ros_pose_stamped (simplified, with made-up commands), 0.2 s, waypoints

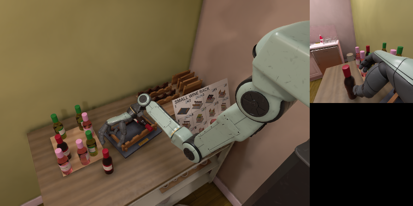R 458 333 161, -53 43 -73, 51 85 13, 59, tips 19 17 148, 30 95 150, 8 96 150, -13 48 79. Base. Camera -141 429 1012, 63 -34 -70, -42 -91 6
pose: {position: {x: 0.4585, y: 0.3332, z: 0.1609}, orientation: {x: -0.224, y: -0.903, z: -0.153, w: 0.333}}
gripper: {position: 0.0591}
thumb: {thumb_x: 0.0191, thumb_y: 0.0172, thumb_z: 0.1483}
index: {index_x: 0.0304, index_y: 0.0951, index_z: 0.1500}
middle: {middle_x: 0.0078, middle_y: 0.0957, middle_z: 0.1497}
ring: {ring_x: -0.0133, ring_y: 0.0482, ring_z: 0.0794}
base: {forward: 0.0000, left: 0.0000, turn_left: 0.000}

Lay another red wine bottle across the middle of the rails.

pose: {position: {x: 0.4627, y: 0.3271, z: 0.1464}, orientation: {x: -0.260, y: -0.869, z: -0.164, w: 0.388}}
gripper: {position: 0.0593}
thumb: {thumb_x: 0.0192, thumb_y: 0.0170, thumb_z: 0.1483}
index: {index_x: 0.0304, index_y: 0.0952, index_z: 0.1501}
middle: {middle_x: 0.0077, middle_y: 0.0958, middle_z: 0.1497}
ring: {ring_x: -0.0133, ring_y: 0.0482, ring_z: 0.0795}
